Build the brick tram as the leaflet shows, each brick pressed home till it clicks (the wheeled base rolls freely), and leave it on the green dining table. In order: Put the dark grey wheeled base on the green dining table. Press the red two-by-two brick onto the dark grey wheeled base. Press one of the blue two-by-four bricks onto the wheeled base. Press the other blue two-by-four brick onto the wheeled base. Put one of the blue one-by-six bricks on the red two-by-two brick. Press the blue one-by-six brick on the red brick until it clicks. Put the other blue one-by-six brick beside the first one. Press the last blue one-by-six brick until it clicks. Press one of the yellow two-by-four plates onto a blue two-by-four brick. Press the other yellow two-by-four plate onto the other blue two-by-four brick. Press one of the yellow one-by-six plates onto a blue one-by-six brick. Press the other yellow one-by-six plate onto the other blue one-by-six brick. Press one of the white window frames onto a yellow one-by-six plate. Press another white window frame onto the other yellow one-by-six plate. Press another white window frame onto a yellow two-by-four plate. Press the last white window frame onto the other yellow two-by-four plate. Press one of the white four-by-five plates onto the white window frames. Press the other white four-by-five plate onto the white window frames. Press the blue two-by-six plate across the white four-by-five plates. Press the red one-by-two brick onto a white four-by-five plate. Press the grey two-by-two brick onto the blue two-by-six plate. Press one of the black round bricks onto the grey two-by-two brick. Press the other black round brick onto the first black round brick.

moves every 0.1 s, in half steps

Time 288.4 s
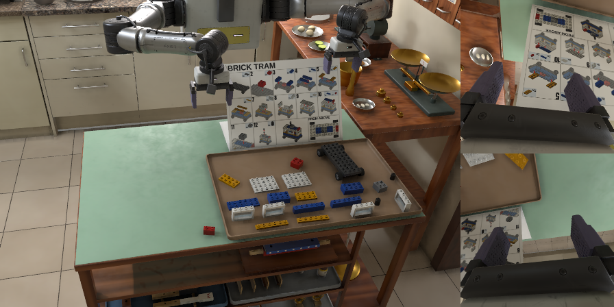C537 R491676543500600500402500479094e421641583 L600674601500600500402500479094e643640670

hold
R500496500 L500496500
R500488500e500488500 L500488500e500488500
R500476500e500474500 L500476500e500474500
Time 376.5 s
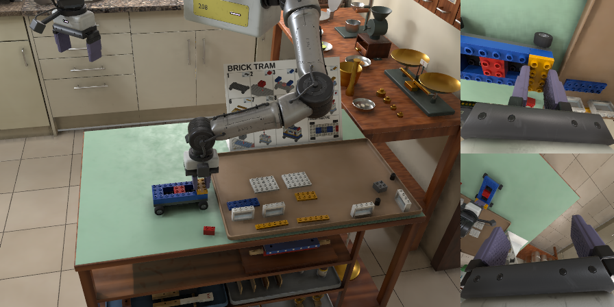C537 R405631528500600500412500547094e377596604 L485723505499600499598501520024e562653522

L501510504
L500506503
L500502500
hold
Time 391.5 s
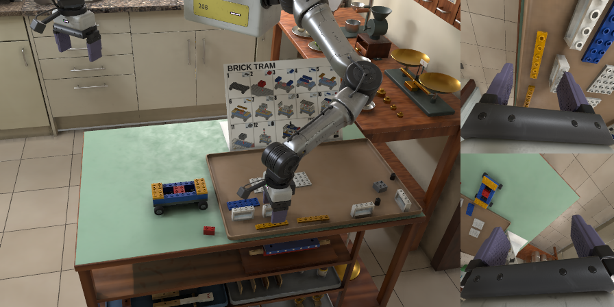C537 R405631528500600500412500547094e377596604 L538722478501600500478500597067e594647529

L500504500500498500460
L500504500500498500460
L500504500500500500468
L499504498
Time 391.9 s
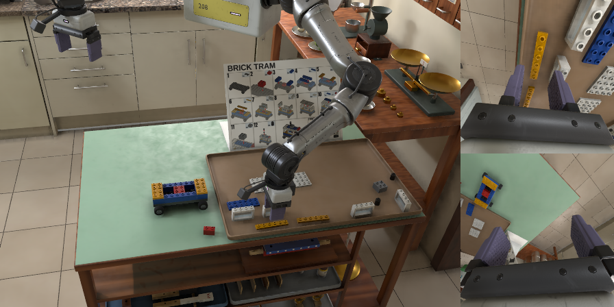C537 R405631528500600500412500547094e377596604 L538723478501600500477500597034e594648529

hold
L498504501
hold
L500504500
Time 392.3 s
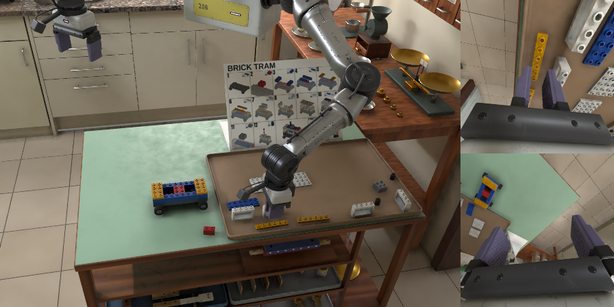C537 R405631528500600500412500547094e377596604 L537723478501600500477500597020e594648529

L500504500
L500506500
L500512500
L500526500e492504499
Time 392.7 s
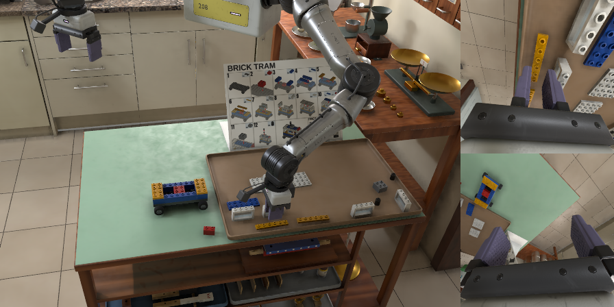C537 R405631528500600500412500547094e377596604 L537725478501600500477500597020e593649529

L500536500
L500538500
L501534502
L501524502
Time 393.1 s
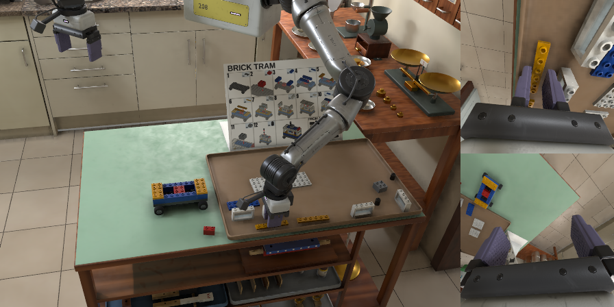C537 R405631528500600500412500547094e377596604 L537733478501600501477500597020e590652529

L500512500
hold
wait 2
L502500499500500500480
hold
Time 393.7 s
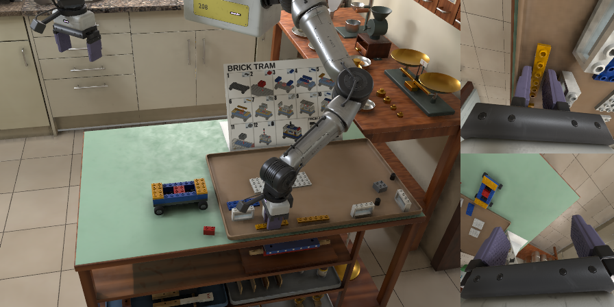C537 R405631528500600500412500547094e377596604 L537734478501600500477500597020e590652530

hold
hold
hold
hold
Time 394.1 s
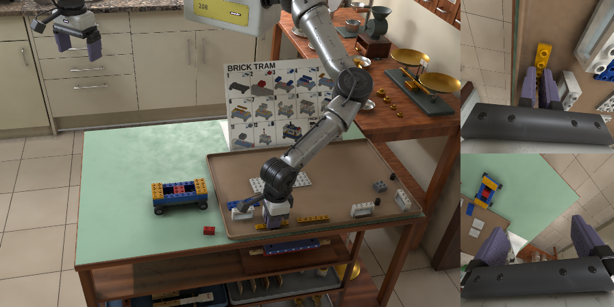C537 R405631528500600500412500547094e377596604 L538734478501600500477500597009e590652530

L500492500
L500474500
L493450500
L481432504
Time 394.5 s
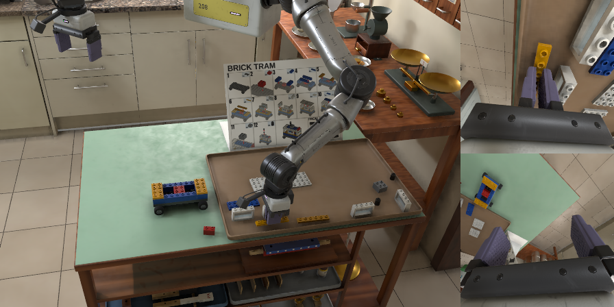C537 R405631528500600500412500547094e377596604 L537729478501600500477500597008e592650529

L458428511500500503500
L433442517
L412460523501502502500
L399478525
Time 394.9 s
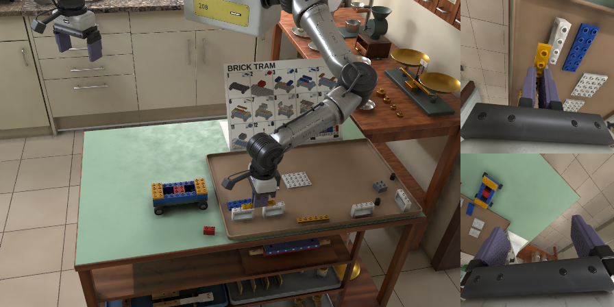C537 R406631528500600500412500547094e377596604 L524716482499600500477500597008e589648527

L396488528e437510479
L396494528500502503500
L398496527
L398498527
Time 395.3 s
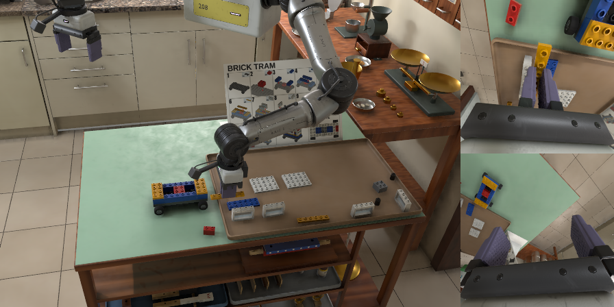C537 R406631528500600500412500547094e377596604 L502714487498600500479500598008e575651523

L398498527500502503500
L398496527
L405498526
L415502523
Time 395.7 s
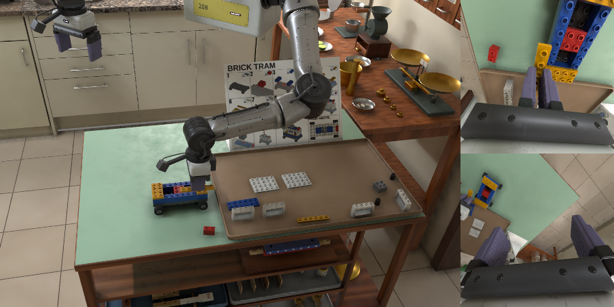C537 R405631528500600500412500547094e377596604 L481714493497600500479499598008e558654522

L433510517
L458520511
L479524506
L494520502e491502502
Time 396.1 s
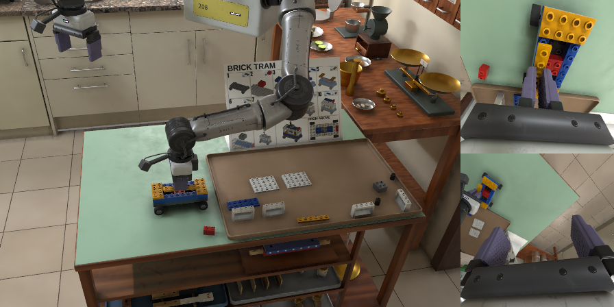C537 R405631528500600500412500547094e377596604 L471717496497600500479499598008e548656523

L500512500498502501500
L502506499
L500504500
hold
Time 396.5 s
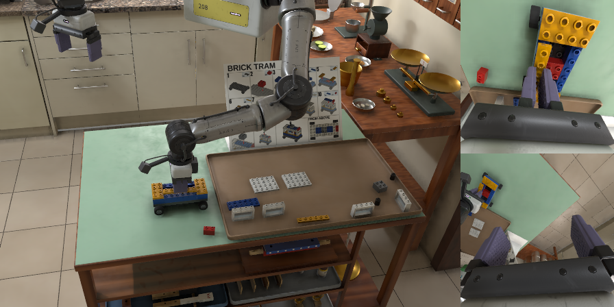C537 R405631528500600500412500547094e377596604 L471719496497600499480500598008e548656523

hold
hold
L501506502
L501510502
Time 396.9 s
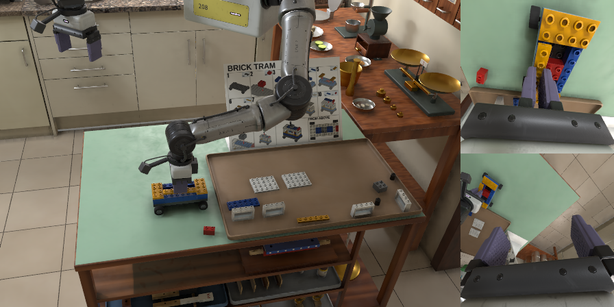C537 R405631528500600500412500547094e377596604 L471720496497600499480500598008e547657523

L501510502
L500506500
L500504500
L500504500
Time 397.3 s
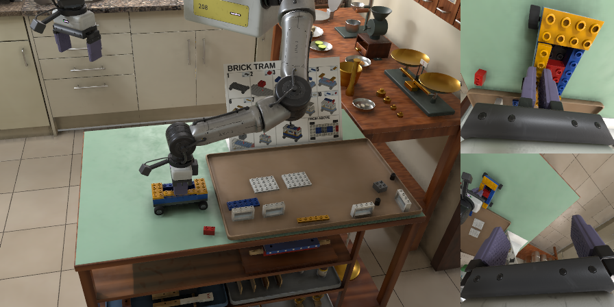C537 R405631528500600500412500547094e377596604 L471721496497600499480500598008e547657524

L500504500502500499500
L500504500502500496500
L500504500501500494500
L500504500501500494500
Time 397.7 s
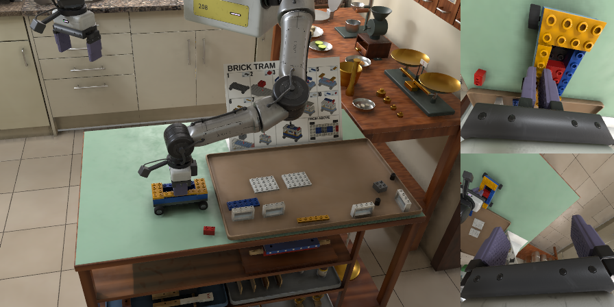C537 R405631528500600500412500547094e377596604 L471722496500600500480500598008e546657524

hold
hold
hold
L502510503
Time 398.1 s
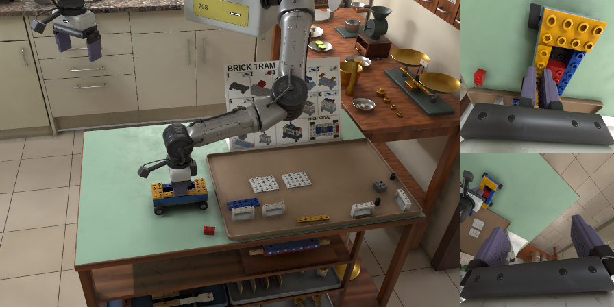C537 R405631528500600500412500547094e377597604 L471722496500600501480500598008e545657524

L504516505
L505518506
L506520508
L506520508
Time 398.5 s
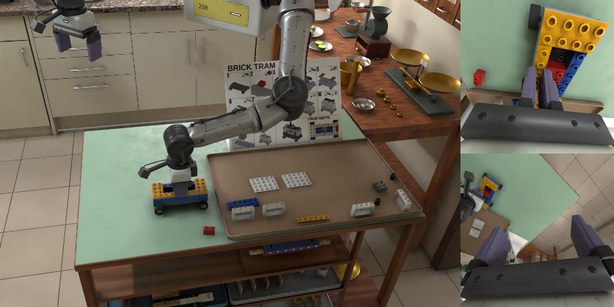C537 R405631528500600500412500547094e377596604 L471723496500600500480500598008e545658524

L504520509
L504520509502500499500
hold
L504514505
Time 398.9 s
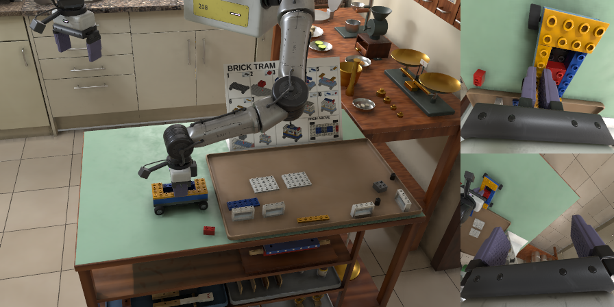C537 R405631528500600500412500547094e377597604 L471723496500600500480500598008e545658524

L501508502
L498504501
L500502500
L500500500
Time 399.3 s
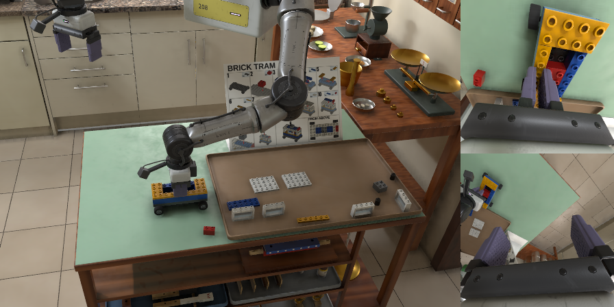C537 R405631528500600500412500547094e377597604 L471723496500600500480500598008e545658524

hold
hold
L500500500500500500512
hold
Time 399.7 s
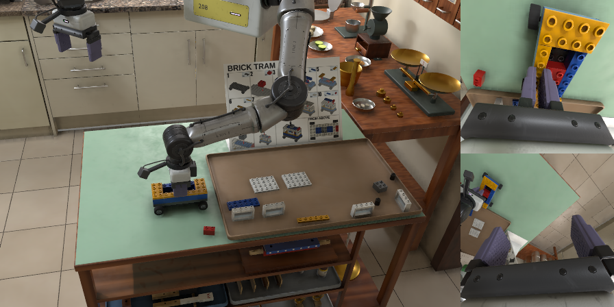C537 R405631528500600500412500547094e377596604 L471723496500600500480500598008e545658524

hold
hold
hold
hold
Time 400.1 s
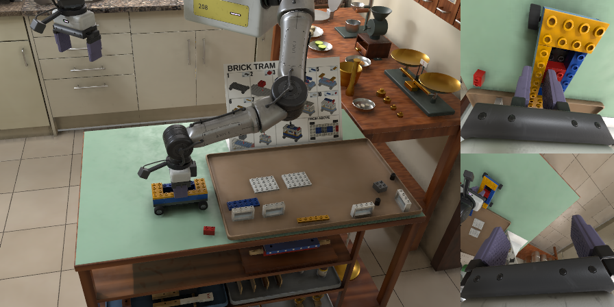C537 R405631528500600500412500547094e377596604 L471723496500600500480500598020e545658524

L500498500
L504486499
L513470498
L542468493
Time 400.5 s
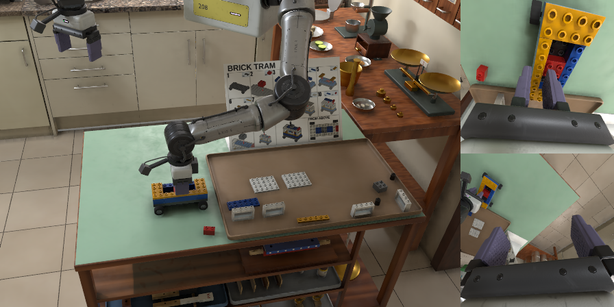C537 R405631528500600500412500547094e377596604 L473719496500600500480500598020e547656523

L573476491
L596490491
L603496491
L604500489e594480505
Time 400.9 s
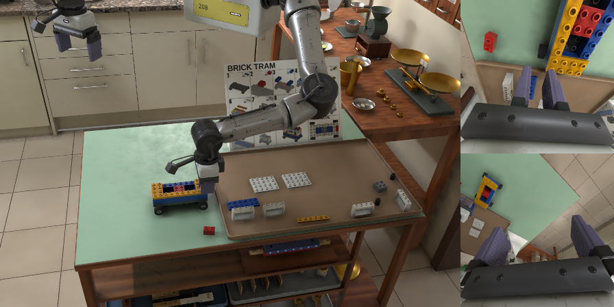C537 R405631528500600500412500547094e377597604 L493716493500600500480500598020e564654523

L604500489500502500500
L603500488
L603500488
L604500489
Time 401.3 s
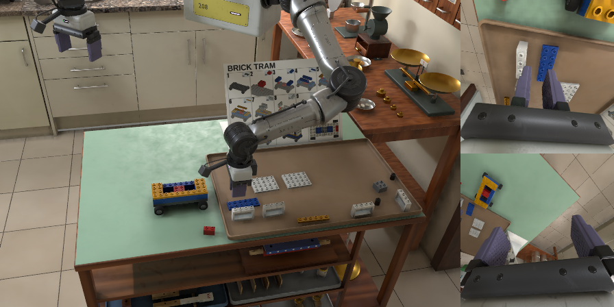C537 R405631528500600500412500547094e377596604 L515716491500600500481500598020e583650525

L606498488
L604500489
L603498488500502500500
L603500488
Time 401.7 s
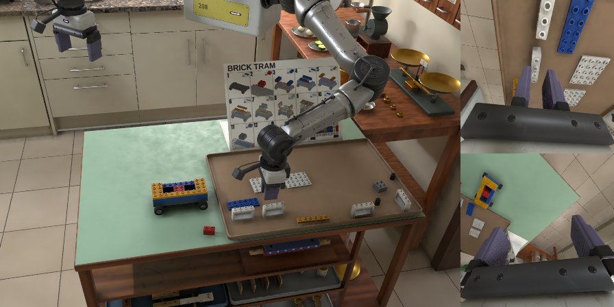C537 R405631528500600500412500547094e377596604 L537716488500600500482500598020e600644531

L603500488
L604500489
L602500489
L592508489
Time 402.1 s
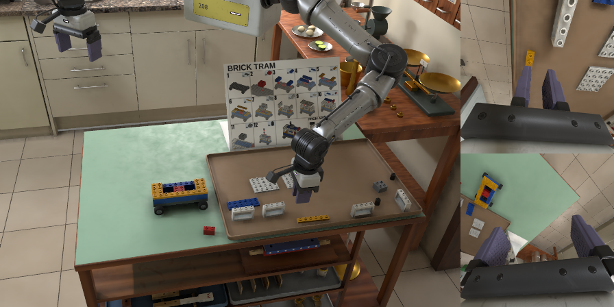C537 R406631528500600500412500547094e377596604 L559716486500600500482500598020e612638537

L576516491500502500500
L551526494
L523530498e500502500
L506522501
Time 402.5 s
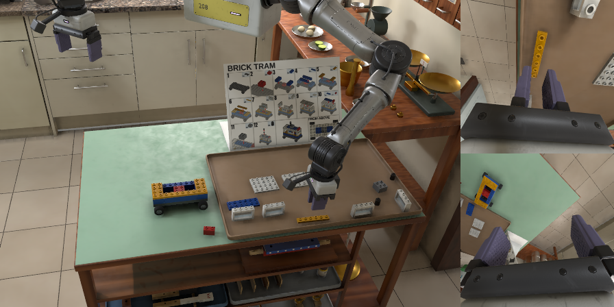C537 R405631528500600500412500547094e377596604 L568722485500600500483500599020e615637540

L500508500
hold
hold
L500514500
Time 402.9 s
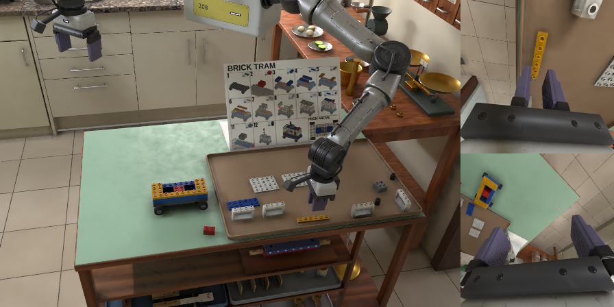C537 R405631528500600500412500547094e377596604 L568722485500600500483500598020e615637539

L500530500
L498538501
L500540500
L500536500
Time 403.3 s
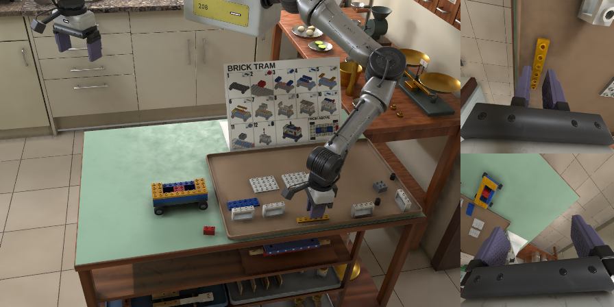C537 R405631528500600500412500547094e377596604 L568730485500600500483500599020e612641539

L500530500
L500520500
L500512500
L502506499
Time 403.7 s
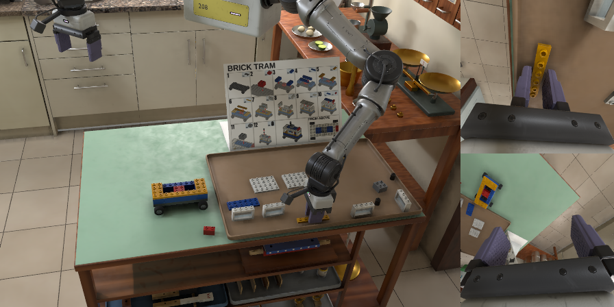C537 R405631528500600500412500547094e377596604 L568734485500600500483500599020e611643539

hold
L500500500
hold
L500500500500500500480
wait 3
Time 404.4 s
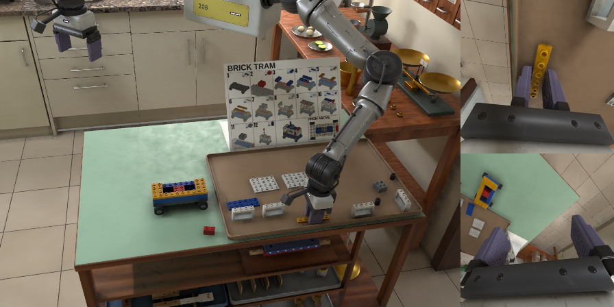C537 R405631528500600500412500547094e377596604 L568734485500600500483500598019e611643539

hold
hold
L500496500
L500478500
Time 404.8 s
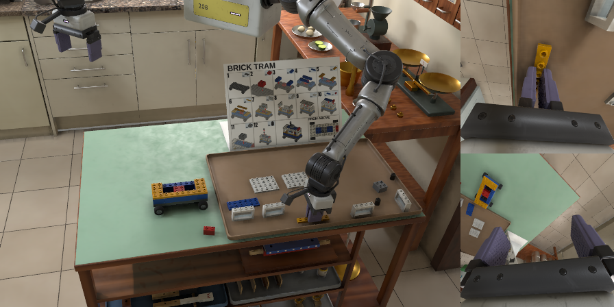C537 R405631528500600500412500547094e377596604 L568734485500600500483500599009e611643539

L498454501
L482432503
L459424508
L426436515501498502500
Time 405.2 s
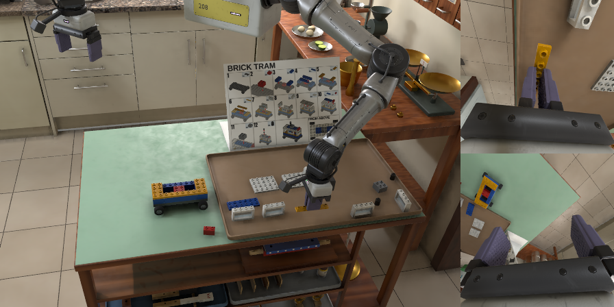C537 R406631528500600500412500547094e377596604 L564721486500600500483500599008e614638539

L404458522
L392478526e460516473
L388490527500500503500e450522470
L388496524e443528470
